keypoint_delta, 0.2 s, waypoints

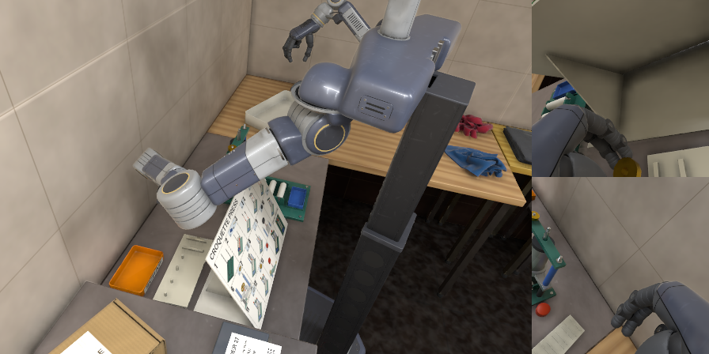R 172 506 1331, 0 100 0, -97 0 -24, 42, tips 15 18 125, 24 76 125, 7 75 125, -10 41 66, -22 39 59. L -130 824 779, 0 100 0, -97 0 -22, 21, tips 16 -28 124, 23 -64 125, 6 -63 125, -10 -42 56, -22 -42 51. Base. Camera 1744, 7 63 77, 99 -10 0

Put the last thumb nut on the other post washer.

R500500500504500501495500499t500500500i500500501m500500500r500500500l500500500 L504471516517500498485500500t502481494i499510497m500508496r500500500l501501500 B500500500
